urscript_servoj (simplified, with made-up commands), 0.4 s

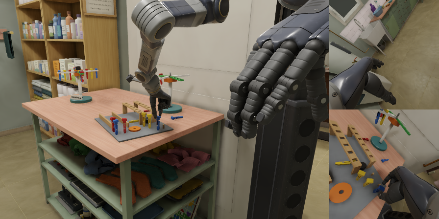R joints -31 77 136 106 -107 -34 80, 234 -384 885, 0 -1 -100, -71 -70 0, 12, tips 15 28 125, 15 66 125, 6 44 74, -10 40 66, -21 39 60. L joints -59 -55 117 128 77 -93 -6, 284 406 1129, 0 0 -100, -100 0 0, 96, tips 15 12 123, 21 -106 124, 4 -106 125, -13 -107 122, -28 -104 102. Torso joints 699. Base. Camera 486 626 1215, -26 -92 -28, -96 27 0
right: servoj([-0.5324, 1.3393, 2.3651, 1.8508, -1.8684, -0.5865, 1.4042])
right: rq_move(222)
right: set_thumb([0.015, 0.028, 0.125])
right: set_index([0.015, 0.066, 0.125])
right: set_middle([0.006, 0.044, 0.074])
right: set_ring([-0.010, 0.040, 0.066])
right: set_little([-0.021, 0.039, 0.060])
left: servoj([-1.0376, -0.9612, 2.0343, 2.2262, 1.3492, -1.6242, -0.1038])
left: rq_move(0)
left: set_thumb([0.015, 0.012, 0.123])
left: set_index([0.021, -0.106, 0.124])
left: set_middle([0.004, -0.106, 0.125])
left: set_ring([-0.013, -0.107, 0.122])
left: set_little([-0.028, -0.104, 0.102])
set_torso([0.699])
set_base([0.000, 0.000, 0.0000])

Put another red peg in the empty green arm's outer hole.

right: servoj([-0.5333, 1.3230, 2.3736, 1.8361, -1.8615, -0.5833, 1.4124])
right: rq_move(229)
right: set_thumb([0.015, 0.031, 0.124])
right: set_index([0.015, 0.064, 0.125])
right: set_ring([-0.010, 0.040, 0.065])
left: servoj([-1.0371, -0.9607, 2.0333, 2.2261, 1.3490, -1.6240, -0.1040])
set_base([0.000, 0.000, 0.0004])
